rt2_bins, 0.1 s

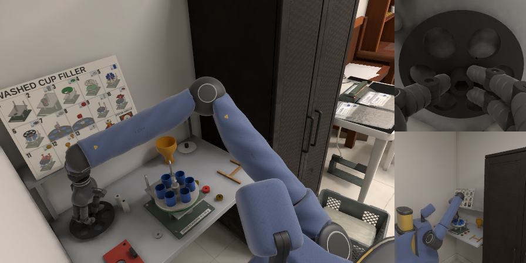R 712 285 50, 14 9 -99, -64 77 -2, 20, tips 0 -24 176, 15 18 177, -15 20 178. Base. Camera -143 290 838, 71 -45 -54, -58 -81 -10

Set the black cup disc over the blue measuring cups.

0 122 123 141 125 127 133 246 128 128 129 128 128 128 128 128 128 128 128 128
